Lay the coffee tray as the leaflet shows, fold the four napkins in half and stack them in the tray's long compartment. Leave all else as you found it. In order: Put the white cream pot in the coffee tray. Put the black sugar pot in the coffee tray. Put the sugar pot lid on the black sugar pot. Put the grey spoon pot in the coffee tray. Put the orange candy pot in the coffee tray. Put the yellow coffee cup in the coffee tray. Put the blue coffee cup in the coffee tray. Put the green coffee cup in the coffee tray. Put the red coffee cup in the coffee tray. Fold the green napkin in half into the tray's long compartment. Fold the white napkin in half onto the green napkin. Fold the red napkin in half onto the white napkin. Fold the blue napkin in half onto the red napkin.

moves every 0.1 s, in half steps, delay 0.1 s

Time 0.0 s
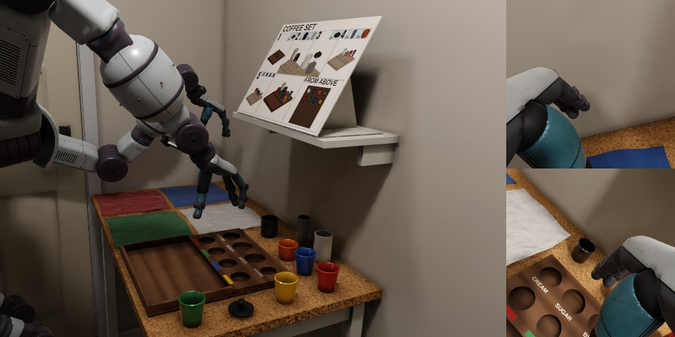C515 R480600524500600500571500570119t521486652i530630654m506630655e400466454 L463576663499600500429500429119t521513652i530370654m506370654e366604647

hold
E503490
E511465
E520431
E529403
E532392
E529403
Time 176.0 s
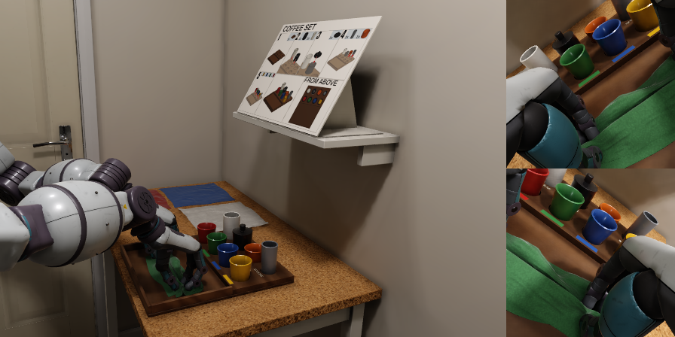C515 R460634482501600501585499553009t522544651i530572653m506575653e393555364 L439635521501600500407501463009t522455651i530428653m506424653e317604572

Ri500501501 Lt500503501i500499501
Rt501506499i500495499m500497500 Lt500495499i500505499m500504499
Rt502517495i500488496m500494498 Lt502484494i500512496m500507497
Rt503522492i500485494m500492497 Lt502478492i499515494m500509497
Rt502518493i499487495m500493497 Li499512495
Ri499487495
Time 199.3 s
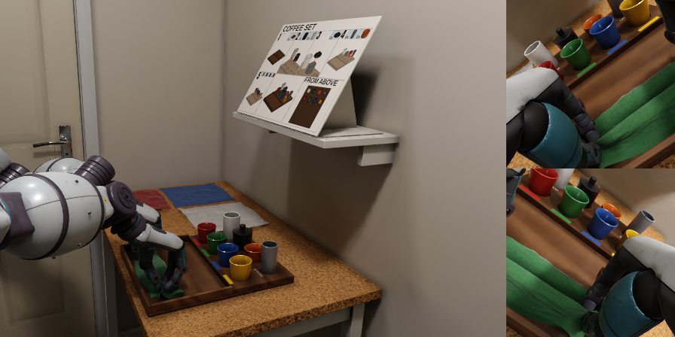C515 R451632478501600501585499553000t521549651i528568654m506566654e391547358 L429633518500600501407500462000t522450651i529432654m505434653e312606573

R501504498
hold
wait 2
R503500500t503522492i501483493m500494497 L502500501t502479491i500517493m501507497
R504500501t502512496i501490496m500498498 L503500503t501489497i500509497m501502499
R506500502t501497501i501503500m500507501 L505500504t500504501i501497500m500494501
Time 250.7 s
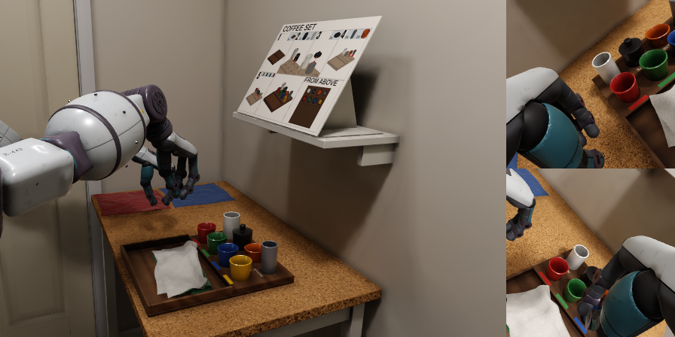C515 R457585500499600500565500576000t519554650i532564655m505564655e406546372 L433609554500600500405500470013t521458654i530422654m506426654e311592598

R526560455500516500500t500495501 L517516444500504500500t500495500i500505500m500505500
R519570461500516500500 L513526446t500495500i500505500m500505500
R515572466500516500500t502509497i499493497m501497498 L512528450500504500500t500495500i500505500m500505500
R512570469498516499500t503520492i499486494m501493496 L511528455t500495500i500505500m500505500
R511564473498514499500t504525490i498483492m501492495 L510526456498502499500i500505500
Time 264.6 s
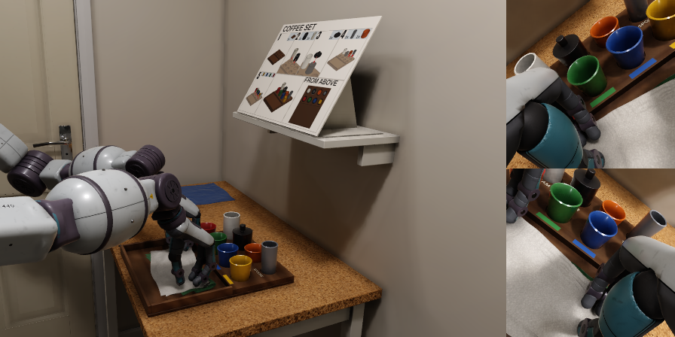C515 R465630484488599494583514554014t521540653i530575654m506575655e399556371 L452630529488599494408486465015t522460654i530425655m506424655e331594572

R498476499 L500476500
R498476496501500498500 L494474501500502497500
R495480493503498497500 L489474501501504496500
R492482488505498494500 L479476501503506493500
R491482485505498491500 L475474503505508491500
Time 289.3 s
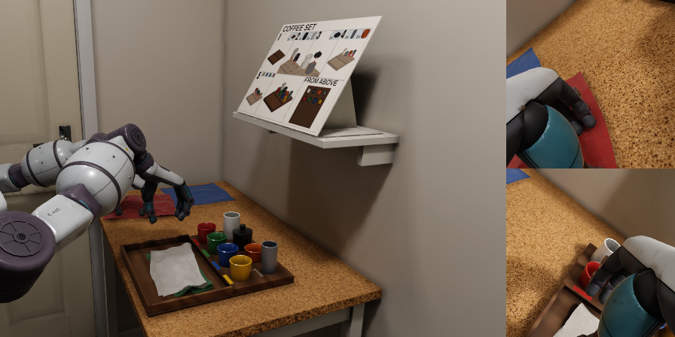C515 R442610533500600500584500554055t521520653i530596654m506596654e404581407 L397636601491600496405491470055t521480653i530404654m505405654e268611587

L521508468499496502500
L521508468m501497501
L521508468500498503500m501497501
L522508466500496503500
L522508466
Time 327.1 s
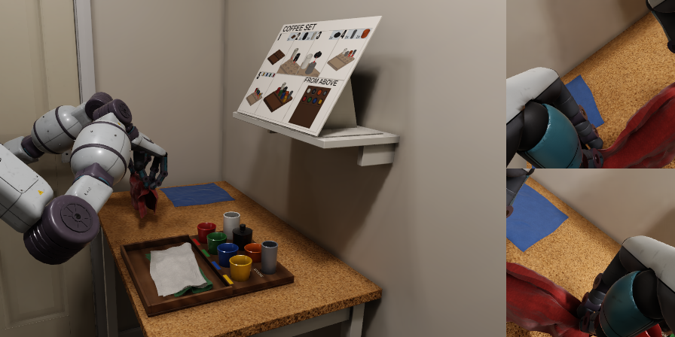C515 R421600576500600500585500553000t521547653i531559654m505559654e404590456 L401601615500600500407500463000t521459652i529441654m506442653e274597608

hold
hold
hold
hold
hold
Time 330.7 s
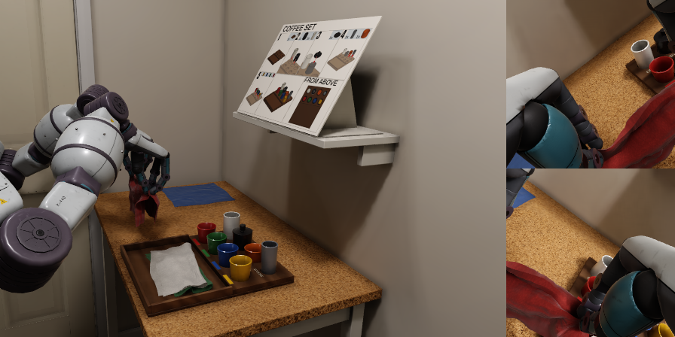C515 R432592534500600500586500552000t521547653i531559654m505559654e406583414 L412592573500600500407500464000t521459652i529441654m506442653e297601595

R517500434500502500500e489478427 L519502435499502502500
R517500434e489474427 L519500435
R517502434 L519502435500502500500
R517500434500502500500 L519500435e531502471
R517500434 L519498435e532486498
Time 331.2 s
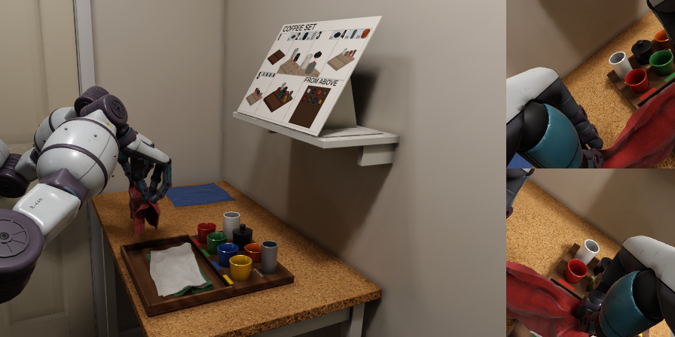C515 R436592518500600500586500551000t521547653i531559654m505559654e403576396 L417592557500600500406500465000t521459652i529441654m506442653e305602587

R516500436 L519498435500502500500e537468525
R516500436 L517502437e539464529
R516500436500502500500 L519500438e541466520
R516500436 L517500437497502500500e541468513
R516502439 L518500440e541468513
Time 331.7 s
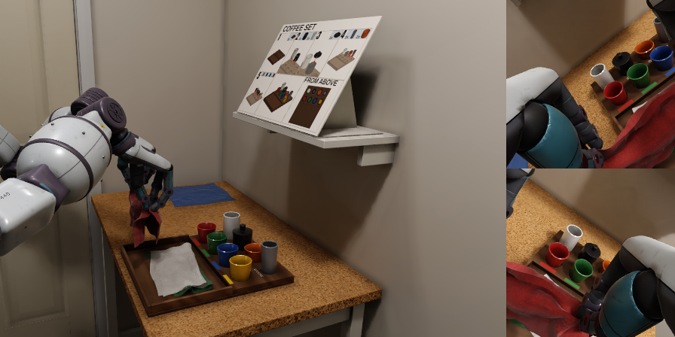C515 R440592502500600500587500549000t521547653i531559654m505559654e398565377 L421592541500600500406500466000t521459652i529441654m506442653e315594592

R516502446 L516502446e538468513
R512506453 L513504452e536466513
R511508458500502500500 L511508458e530468514
R510512459 L511512460e526482500
R510514459 L510514459
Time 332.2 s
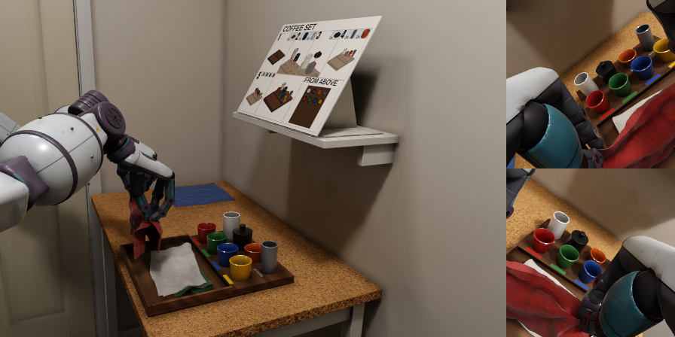C515 R443593490500600500587500549000t521548653i531559654m505559654e394554364 L424594529500600500406500467000t521459652i529441654m506442653e324587594

R509516461 L510514459
R509514463 L509512463
R509512466 L508514468
R507512472 L507512472
R505510478 L505510478
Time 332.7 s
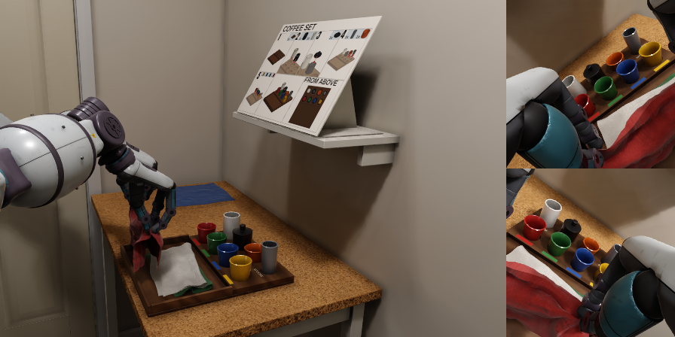C515 R445596482500600500587500549000t521548653i531559654m505559654e391545357 L426597521500600500406500467000t521459652i529441654m506442653e327588589

R504508483 L504508485
R503504487 L503506487
R501502493
hold
hold
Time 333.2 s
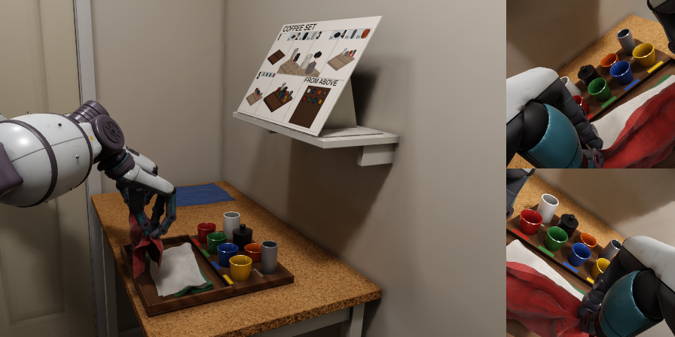C515 R446598478500600500587500549000t521548653i531559654m505559654e390539354 L427598517500600500406500467000t521459652i529441654m506442653e328589586

hold
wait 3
R500508500 L500506500
R502514501 L500514500
R502522501 L502522501
R502522501 L502524501
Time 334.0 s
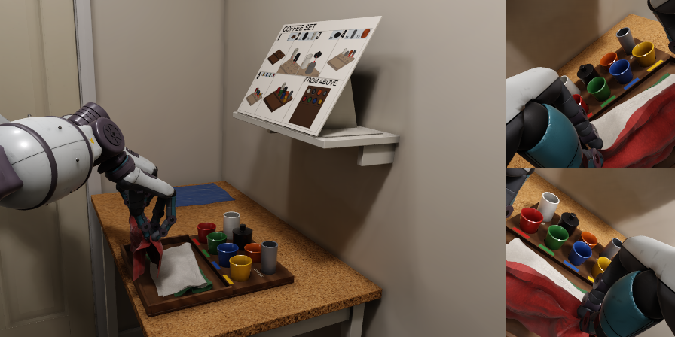C515 R446600478500600500587500549000t521548653i531559654m505559654e389541354 L427600518500600500406500467000t521459652i529441654m506442653e327590586

R500526500 L502526501e491504505
R500526500 L500526500
R503526500 L503526503
R506526502 L503526503
R507526503499500502500 L507526503
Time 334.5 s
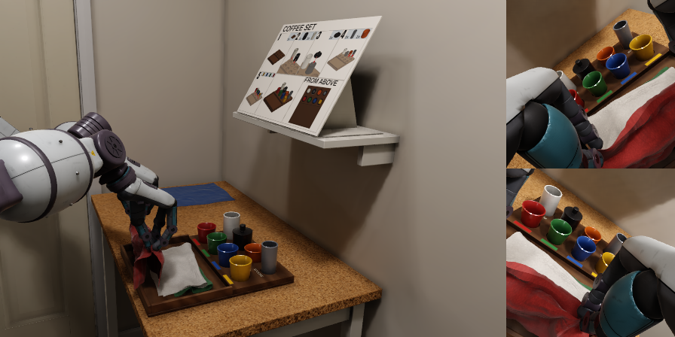C515 R446607478500600500587500549000t521548653i531559654m505559654e388545355 L428607518500600500406500467000t521459652i529441654m506442653e325592586

R511524506 L512524504
R512522507499500502500 L514522508499500502500
R514522508 L514522508
R515520510499500502500 L517518508499500502500
R518518509 L518518509499500502500
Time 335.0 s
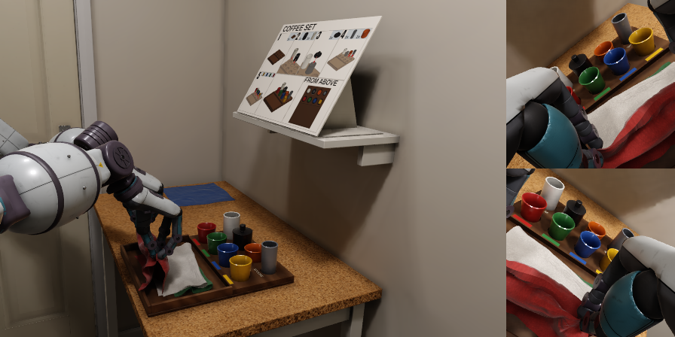C515 R449612480498600499587502549000t521548653i531559654m505559654e388552358 L431613519499600499406498467000t521459652i529441654m506442653e324592585

R520514511 L520514511
R521516509499500502500 L520514511499500502500
R522514510 L521514512
R521512512 L522512510499500502500e509490502
R520514511500500503500 L522514510
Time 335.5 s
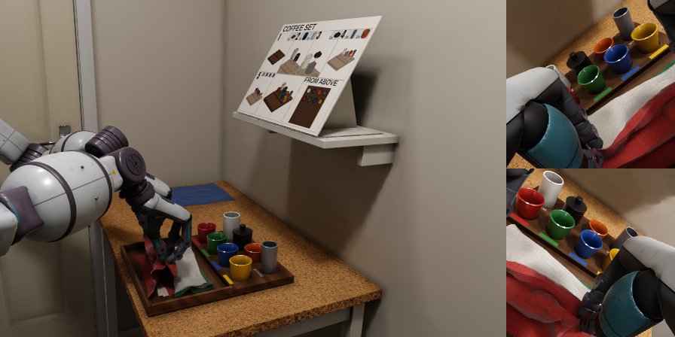C515 R455616483497600498587503549000t521548653i531559654m505559654e389558363 L436616522497600499406497467000t521459652i529441654m506442653e326591585

R520512511 L521512509499500502500
R522514510500500503500 L520514511
R521514512499500502500 L522512510499500502500
R522512510497500503500 L521512512497500503500
R522512510 L521512512
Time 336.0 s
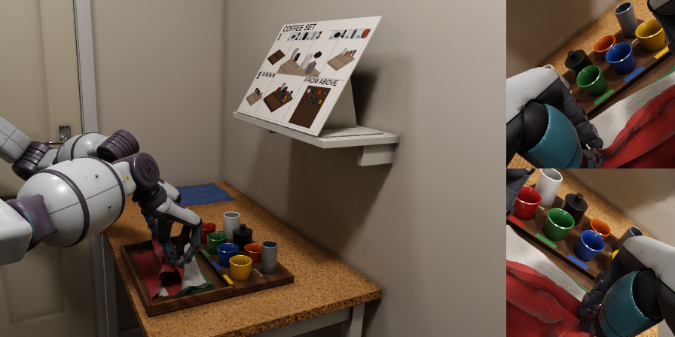C515 R459619485495600498587506549000t521548653i531559654m505559654e391562367 L441619524495600498406495467000t521459652i529441654m506442653e327590585

R521512512499500502500 L521512512499500502500
R518514512 L521512512
R522512510499500502500 L521512512500500503500
R522512510 L522512510
R521512512500500503500 L522512510499500502500
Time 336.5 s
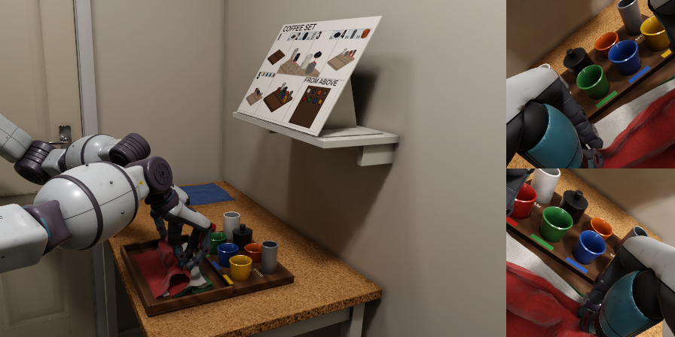C515 R465622488493600497587508549000t521548653i531559654m505559654e394567374 L447622528493600497406492467000t521459652i529441654m506442653e330589583

R520512511 L521514509
R520512511499500502500 L520512511499500502500
R518512509499500502500 L518512509499500502500
R517510508 L515510510499500502500
R512508504 L512508507
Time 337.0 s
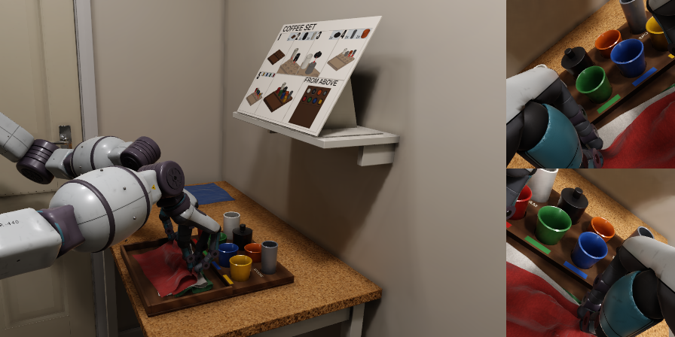C515 R470625491491599496587510549000t521548653i531559654m505559654e396570379 L451626530491599496406490467000t521459652i529441654m506442653e333588582

R507506503500500500500 L506504502
Le505494504
R500500500
hold
hold
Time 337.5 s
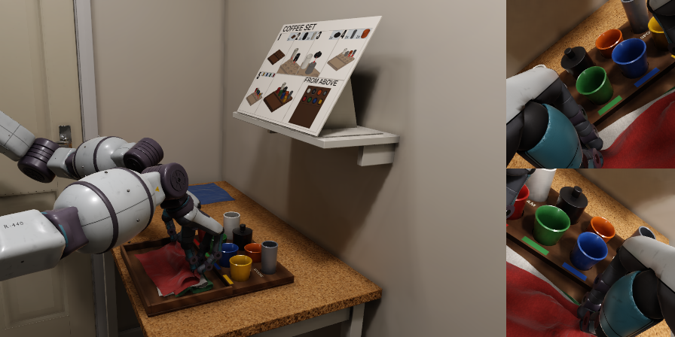C515 R471626491491599496587510549000t521548653i531559654m505559654e396570380 L452626530491600496406490467000t521459652i529441654m506442653e333587582

R502500501
R504500501 L502502501
R507500503
R509502505 L502502501
R509502505
R507502503 L502502501
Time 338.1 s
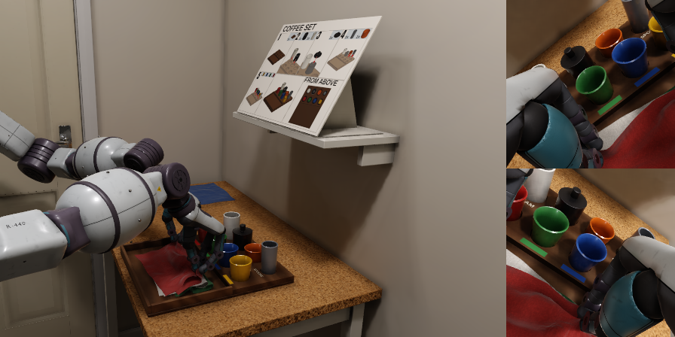C515 R472626492491599496587510549000t521548653i531559654m505559654e397571381 L452626530491600496406490467000t521459652i529441654m506442653e333587582

R507500503 L502502501
R506500505 L502502501
R507502503
R506502502
hold
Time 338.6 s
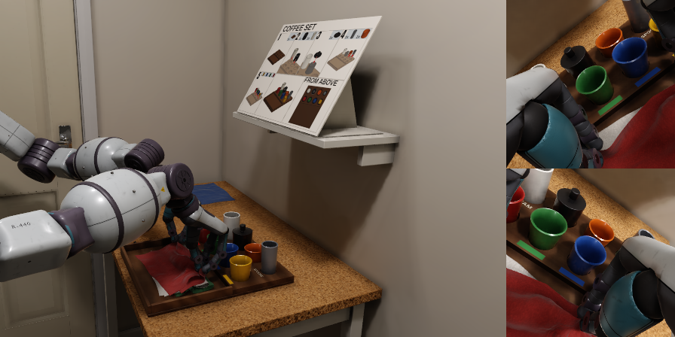C515 R474627493491599496587510549000t521548653i531559654m505559654e397572383 L453627531491600496406490467000t521459652i529441654m506442653e333587582

hold
hold
R496496499 L497496497
R490490497 L493492497
R485486493501498498500 L488486496501498498500
R481482492 L484484495
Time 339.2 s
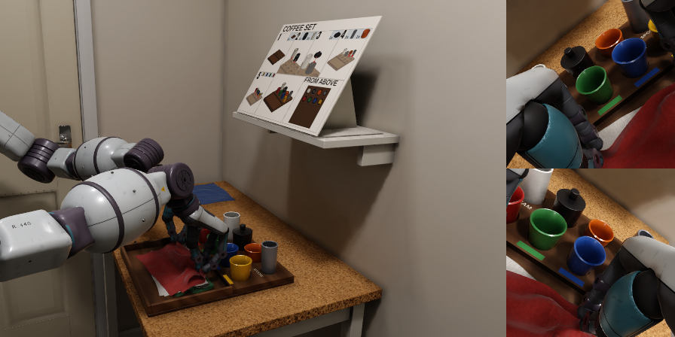C515 R473625492491600496587510549000t521548653i531559654m505559654e397571381 L452626530491600496406490467000t521459652i529441654m506442653e333587583

R478480490501496498500 L481480492501496498500
R473478489501496498500 L481476492501496498500
R474478487500496497500e495474468 L479476491503496497500
R474474487501498496500 L478476490
R474476487 L477476487501500498500
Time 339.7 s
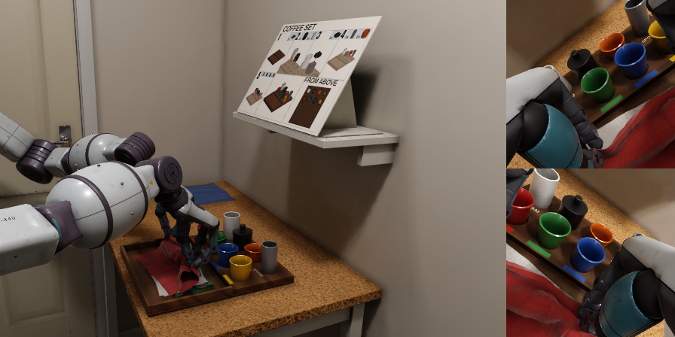C515 R467620490494600497585507551000t521548653i531559654m505559654e395566374 L447620528494600497407493464000t521459652i529441654m506442653e331589584

R474474487501502498500 L479474488501502498500
R474476487 L479476488501502498500
R474476487501502498500 L478478490501502498500
R474476487501502498500 L478476490501504498500
R473476486501504498500 L478476490501504498500e496496512
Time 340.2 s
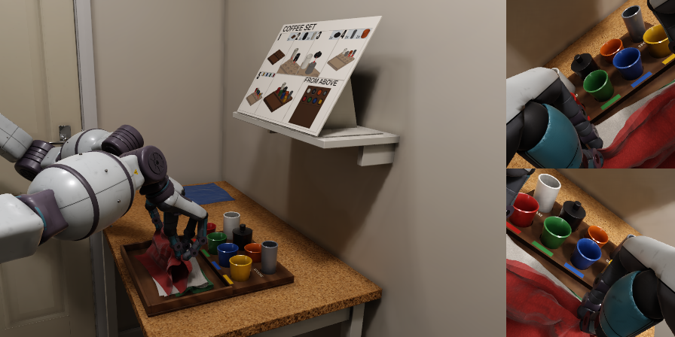C515 R461614487496600498586505550000t521548653i531559654m505559654e393560368 L442614525496600498406495465000t521459652i529441654m506442653e329589585

R476476486 L479476488e497494510
R474478487501502498500 L480476489501502498500
R476478488501502498500 L480478489
R476482488501504498500 L480482489501504498500
R479480488500504497500 L480482489501504498500
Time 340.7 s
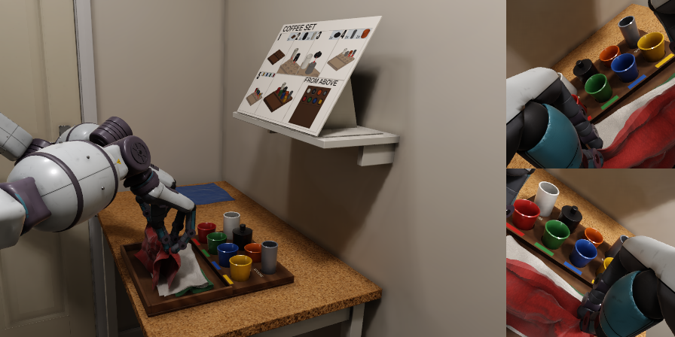C515 R454608483497600499588503548000t521548653i531559654m505559654e391554362 L436609523497600499405497468000t521459652i529441654m506442653e328588587

R477480487500504497500 L482480491501504498500
R476480488 L482480491501504498500
R476482488501504498500 L482480491
R480482489 L483484489501504498500
R480486489500504500500 L485486490
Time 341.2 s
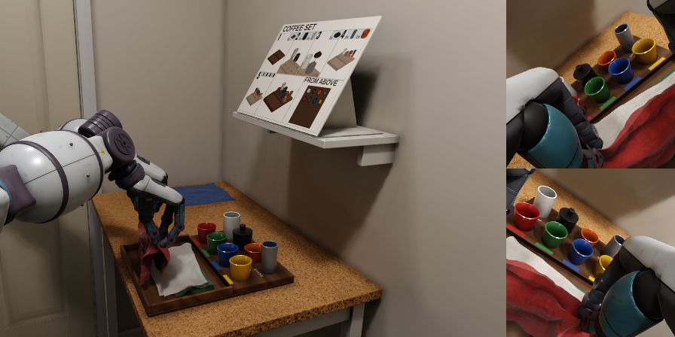C515 R449604480499600500589500545000t521548653i531559654m505559654e389548357 L432604521499600500404499471000t521459652i529441654m506442653e327588588

R482490491 L486490492500504500500
R482494493500502500500 L488494496
R485498493500502500500e499480489 L488498496500504500500
R485502493500504500500 L489502494
R488506493 L491508495500502500500
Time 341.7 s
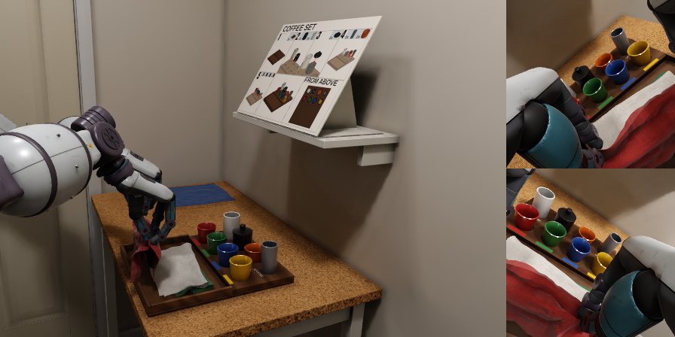C515 R444602478500600500590500543000t521548653i531559654m505559654e389543355 L429602519500600500403500474000t521459652i529441654m506442653e326589588

R489512494 L494512495
R495518496 L497518497
R498522499 L498522499e491502505
R502526501 L502526501
R502526501 L503526503
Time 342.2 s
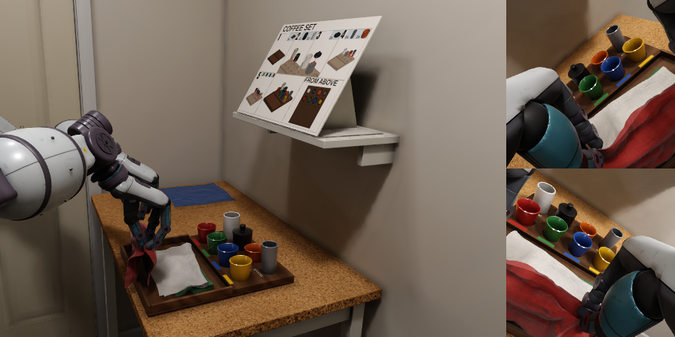C515 R443606477500600500591500542000t521548653i531559654m505559654e387545354 L427606518500600500403500474000t521459652i529441654m506442653e324590589

R503526503 L503528503
R504524501 L506524502
R507524503499500502500 L507522503499502502500
R509526505 L509524505
R514524508 L514524508499500502500
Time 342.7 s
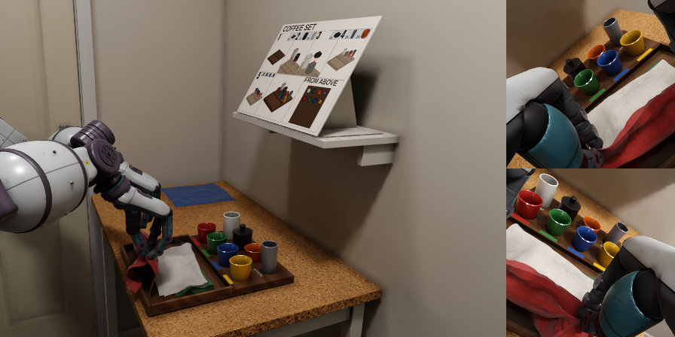C515 R444612478499600500591501542000t521548653i531559654m505559654e386551356 L429612519499600500403499475000t521459652i529441654m506442653e323591588

R515522510499500502500 L517522508
R518518509 L518518509499500502500
R520516511500500503500 L518516509
R520516511 L520514511499500502500
R522512510 L521514509
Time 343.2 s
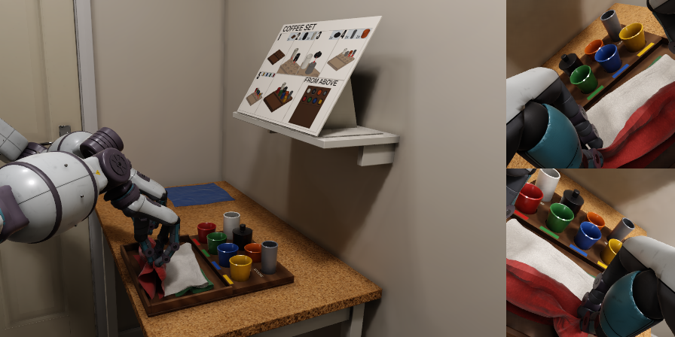C515 R448617480497600499591503542000t521548653i531559654m505559654e387557361 L433617521498600499403497475000t521459652i529441654m506442653e323592588

R522512510499500502500 L522512510499500502500
R522512510 L521512512
R521510512499500502500 L523510513499500502500e513490503
R521510512499500502500 L526508513499500502500
R523510513500500503500 L526508513499500504500
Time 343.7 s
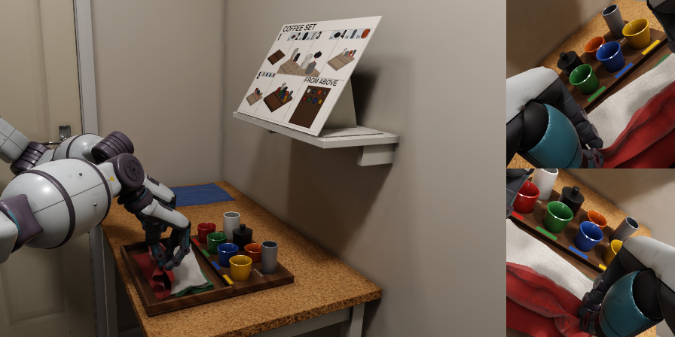C515 R454620483496600498591505542000t521548653i531559654m505559654e389562365 L438620524496600498403495475000t521459652i529441654m506442653e326590587

R524510512500500503500 L521510512
R524510512500500503500 L521510512
R524510512499500502500 L522510510499500502500
R521510512499500502500 L524510512
R521510512499500502500 L524510512499500502500
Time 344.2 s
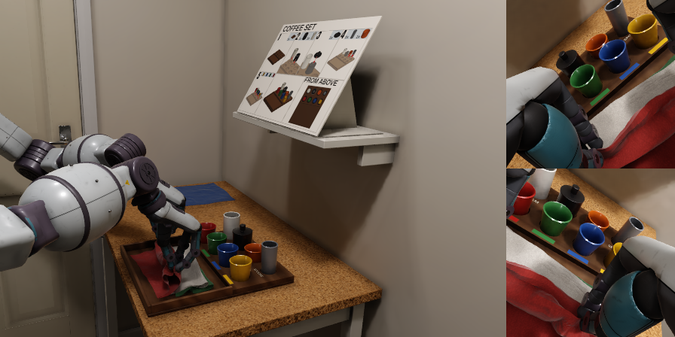C515 R459622486493600498590507542000t521548653i531559654m505559654e391566371 L444623526493600498403492475000t521459652i529441654m506442653e329588586

R521512512 L521512512
R522512510499502502500 L521512512499500502500
R522512510 L521512512
R520512511499500502500 L520512511499500502500
R517510508 L517512508
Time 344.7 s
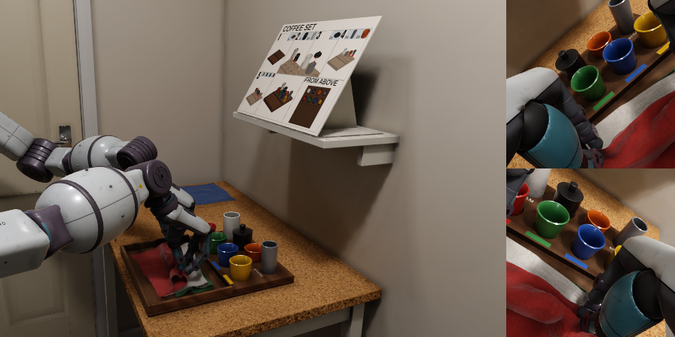C515 R465625489491600497591509541000t521548653i531559654m505559654e393570376 L450625529491600497404491475000t521459652i529441654m506442653e331587585

R512508504500500503500 L513508506499500502500
R506506502
hold
hold
hold
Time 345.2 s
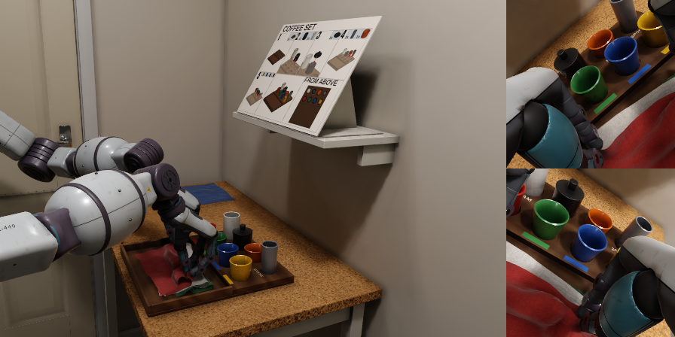C515 R467627490490599497590511542000t521548653i531559654m505559654e394571378 L452627530490599496404490475000t521459652i529441654m506442653e332587584

R502500501t504526489i498485493m501494496 Lt503476492i500516493m500505497
R503500503t502518494i499493496m501498498 L502500501t502483496i501505497m500499499
R506500502t501504499i500506500m501507500 L503500503t501494500i502489502m500488501
R506500502t501501500i500507501m501506501 L506500502t501495501i502488502
R506498502t500496501i499509501m500508501 L506500502t500500501i500488500m500488500
R505498504t500496501i499504501m500506501 L504498501t500501501i500496499m500495500
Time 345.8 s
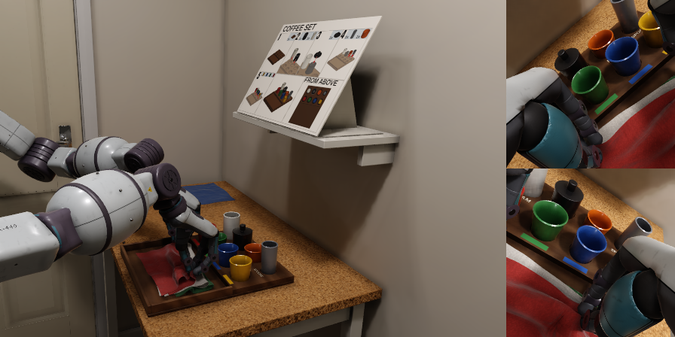C515 R468627490490599497590510542000t521550653i531566655m506566654e394571379 L452627531490599496404490475003t522454653i530430656m506432654e333586584

R506498502t500494500i499505500m500506500 L503496503t500504500i500497499m500495500
R505498504t500493500i500507500m500506500 L503496503t500507500i500495500m500494501
R506496502t500491500i500509500m500508500 L503496503t500510500i500492500m500492500
R505492504t500491500i500510500m500509500 L503494503m500494500
R503490500 L502490501
